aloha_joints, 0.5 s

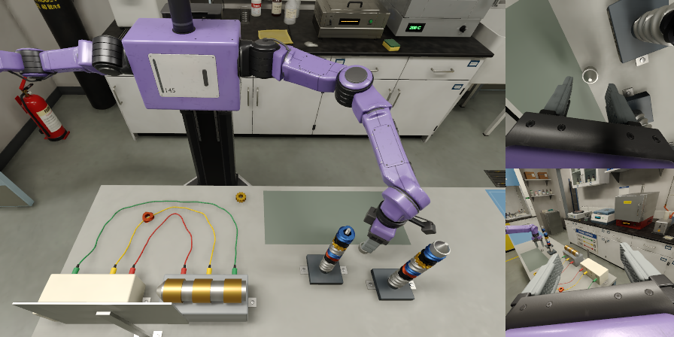R joints 141 106 75 89 -4 -90 147, 434 -500 1259, 65 76 -7, 76 -64 9, 94. L joints 96 63 66 59 75 91 25, 545 556 869, 0 0 -100, 85 -53 0, 54. Torso joints 731. Base. Camera 877 216 1562, -64 0 -76, -2 100 1
[1.683, 1.103, 1.153, 1.032, 1.312, 1.589, 0.435, 0.58, 2.454, 1.859, 1.303, 1.554, -0.075, -1.563, 2.558, 1.00, 0.731, 0.000, 0.000, 0.000]

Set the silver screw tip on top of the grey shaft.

[1.597, 1.077, 1.165, 0.991, 1.363, 1.501, 0.452, 0.58, 2.454, 1.859, 1.303, 1.554, -0.075, -1.563, 2.558, 1.00, 0.731, 0.000, 0.000, 0.000]
